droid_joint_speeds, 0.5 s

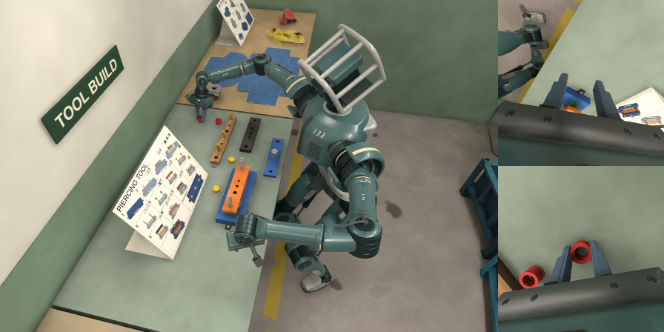R joints 77 79 -87 73 -77 70 -52, 458 -547 21, 20 18 -96, 68 -74 0, 29. L joints 121 59 -123 95 -61 77 -67, 469 296 142, -2 -26 -97, 100 -8 0, 42. Torso joints 375. Base. Camera 599 821 1122, -19 -65 -74, -96 29 -2

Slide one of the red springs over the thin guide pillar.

[0.07, 0.04, 0.05, 0.16, -0.06, 0.09, 0.15, 1.00, 0.00, 0.00, 0.00, 0.00, 0.00, 0.00, 0.00, 0.62, 0.000, 0.000, 0.000, 0.000]
